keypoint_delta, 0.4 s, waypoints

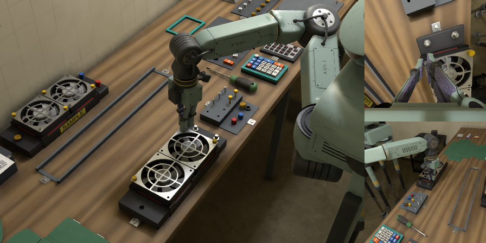R 11 944 1007, 0 100 0, 65 0 -76, 8. Base. Camera 1025, 0 68 73, 100 -1 0

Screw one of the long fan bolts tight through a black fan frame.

R499501502508500495496500505 B500500500
